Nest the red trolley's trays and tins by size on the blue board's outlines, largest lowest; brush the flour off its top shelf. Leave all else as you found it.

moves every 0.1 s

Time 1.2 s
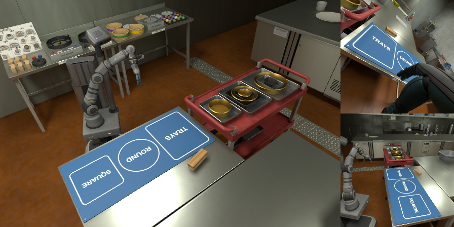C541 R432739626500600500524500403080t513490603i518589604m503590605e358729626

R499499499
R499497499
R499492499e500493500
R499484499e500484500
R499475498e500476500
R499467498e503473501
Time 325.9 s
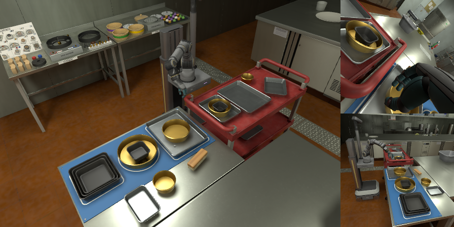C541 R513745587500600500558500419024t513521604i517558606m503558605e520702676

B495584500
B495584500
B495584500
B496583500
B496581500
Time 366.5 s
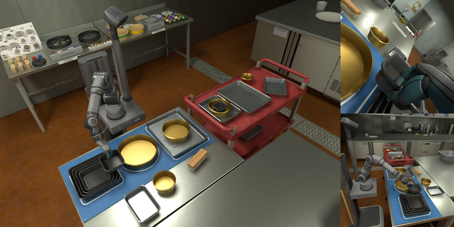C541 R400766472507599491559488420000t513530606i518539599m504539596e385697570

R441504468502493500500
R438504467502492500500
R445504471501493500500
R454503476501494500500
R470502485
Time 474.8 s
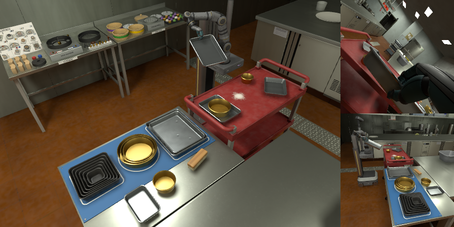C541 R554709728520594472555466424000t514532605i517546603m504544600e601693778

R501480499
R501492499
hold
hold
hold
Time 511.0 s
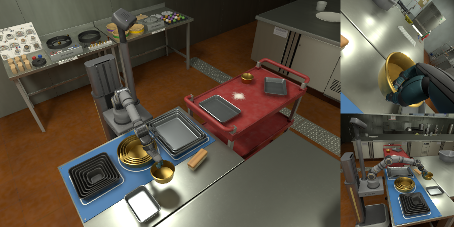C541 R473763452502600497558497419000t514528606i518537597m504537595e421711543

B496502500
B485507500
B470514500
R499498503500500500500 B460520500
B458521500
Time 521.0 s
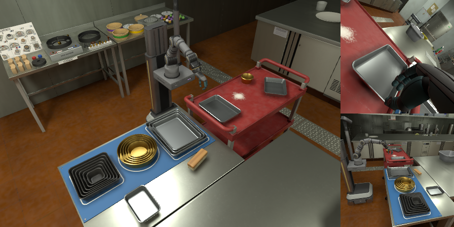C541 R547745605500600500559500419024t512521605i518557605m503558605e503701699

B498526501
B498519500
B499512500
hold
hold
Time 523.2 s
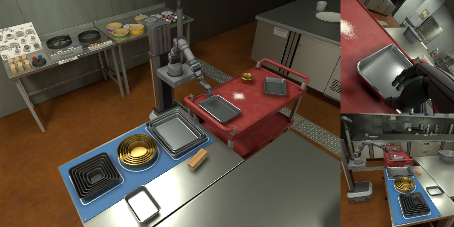C541 R557763603505600492557490418024t512521605i518557605m503558605e510704699

R502521497
R502523497
R502523497
R503522497
R503520496
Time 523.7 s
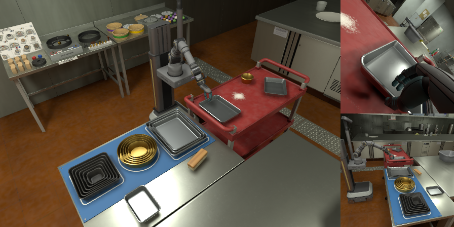C541 R558771602506599492557490418024t512521605i518557605m503558605e511707697

R503518496
R502512497
R501507498
hold
hold
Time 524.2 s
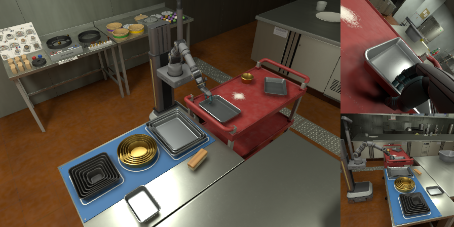C541 R558775601506599492557490418024t512521605i518557605m503558605e511709695

hold
Rt501508500i500494500m500493500
Rt502516498i500483494m500485493
Rm501484492
Rt501510499i499484493m501485492
Rt500509499i498486492m501487490
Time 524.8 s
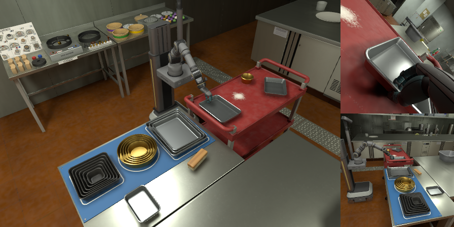C541 R558776601506599492557490418000t514532604i518543601m504543599e511709695

Rt500513497i498486491m500487489
Rt501519494i499486490
Rt502526490i499486490
Rt502528489i500487490
hold
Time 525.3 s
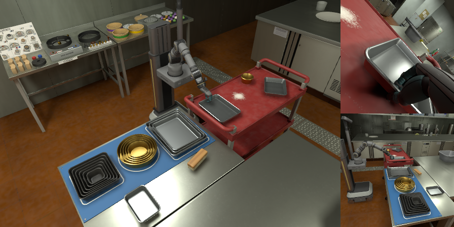C541 R558775601507599491557489418000t513529606i517539598m504540596e511708695

Rt501528488
hold
hold
hold
hold
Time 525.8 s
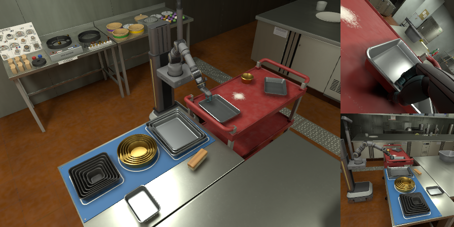C541 R558775601507599491557489418000t513530605i516539598m504540596e511708695

R499501500
hold
hold
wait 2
R500490501498499499500
R499480501496499497500
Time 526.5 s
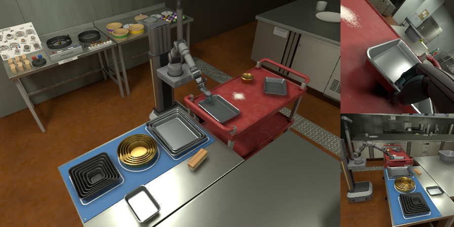C541 R558775601507599491557488418000t513530605i516539598m504540596e511708695

R499466501492500494500
R498456502491500493500
R499444501490500492500
R499435501491500493500
R499428501493500494500
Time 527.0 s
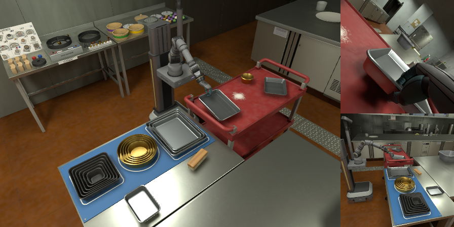C541 R558760601514597480556476420000t512529606i516539598m504540596e507703701

R499424501494500495500
R499425501495500496500
R499428500495500497500
R499439500496500497500
R500452500496500497500
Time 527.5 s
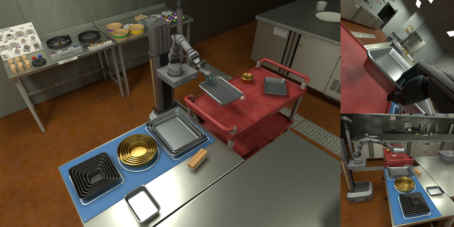C541 R558735601518595475554469422000t512529606i516539598m504540596e506700706

R500469500
hold
R499493500
hold
hold
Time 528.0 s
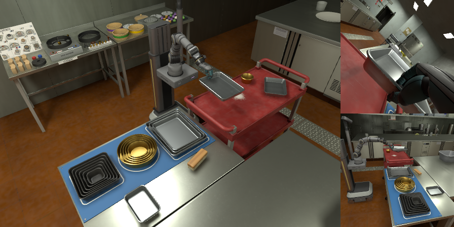C541 R558726601520594472554466423000t512529606i516539598m504540596e506699706

hold
B500499500
B503492500
B508480500
B514465500
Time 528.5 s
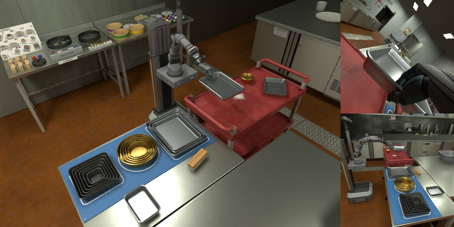C541 R557725601520594472554466423000t512529606i516539598m504540596e505699704

B518452500
B521444500
B522441500
B522443500
B519449501
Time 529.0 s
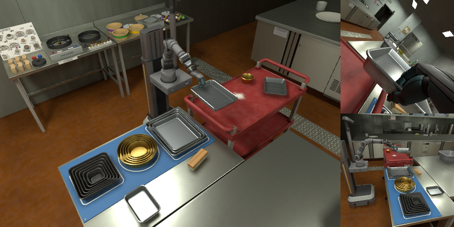C541 R541726575520594472554466423000t512529606i516539598m504540596e489699680

B515459501
B510473500
hold
hold
hold
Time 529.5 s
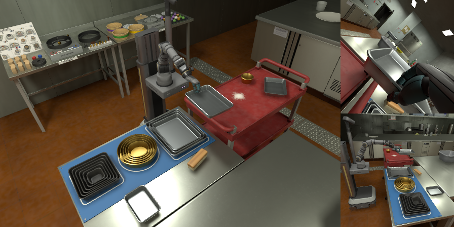C541 R534726564520594472554466423000t512529606i516539598m504540596e483699669

hold
hold
hold
hold
R490503499
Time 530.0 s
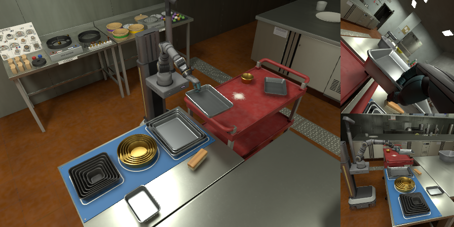C541 R534726565520594472554466423000t512529606i516539598m504540596e483699669

R478507498500500500500
R460514495
R446518494501500500500
R436522493501500500500
R431524492502500500500
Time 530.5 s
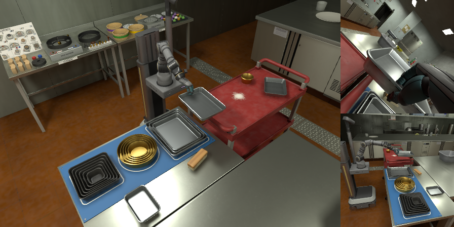C541 R521731563519594473554467423000t512529606i516539598m504540596e478698671

R429525492
R429525492501501500500
R429526492501501500500
R432529492501501500500
R443539493501500501500
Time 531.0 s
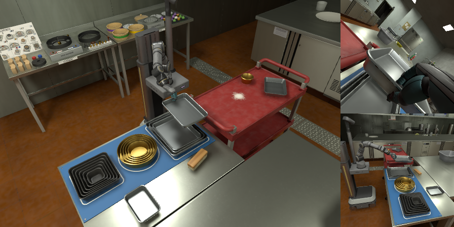C541 R497739562519595475554469422000t512529606i516539598m504540596e469699670

R457551495501500501500
R475563498
R487567499
R495561500
R498551500
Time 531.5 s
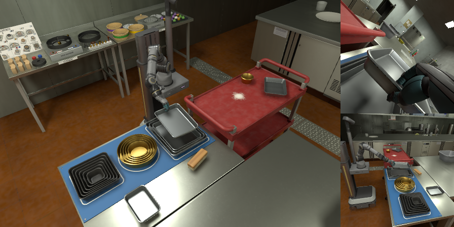C541 R483762561518596477554470421000t512529606i516539598m504540596e463703665

R500533500
hold
hold
hold
hold
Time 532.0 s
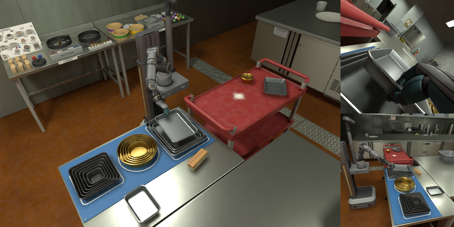C541 R483771561518596477554471421000t512529606i516539598m504540596e461705663

hold
hold
hold
R501498500
hold
